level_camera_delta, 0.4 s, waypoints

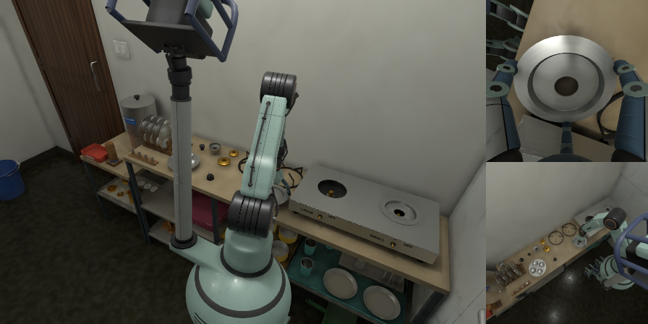R 142 876 976, 0 100 0, 46 0 89, 142, tips 0 -83 145, 71 41 146, -70 40 146. Base. Camera 917, 1 58 81, 100 -1 0

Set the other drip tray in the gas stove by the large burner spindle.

R500483500500500500491t500522506i473480507m527484506 B500500500
